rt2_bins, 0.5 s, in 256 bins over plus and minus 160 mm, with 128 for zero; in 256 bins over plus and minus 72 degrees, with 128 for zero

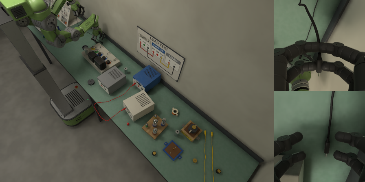R 526 -24 30, 0 0 -100, 99 13 0, 49, tips 19 -33 135, 18 32 133, -18 32 133, -18 -32 133. L 501 168 240, 30 -3 -95, 89 38 27, 0, tips 18 4 129, 18 -5 129, -18 -10 129, -18 10 129. Base. Camera -165 -1345 1245, 38 41 -83, 74 -68 0

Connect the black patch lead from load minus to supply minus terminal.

0 141 130 126 128 128 121 202 128 133 128 128 119 128 128 119 128 128 137 128 128 128 128 128 128 128 254 128 128 128 128 128 128 128 128 128 128 128 128 128 128 128
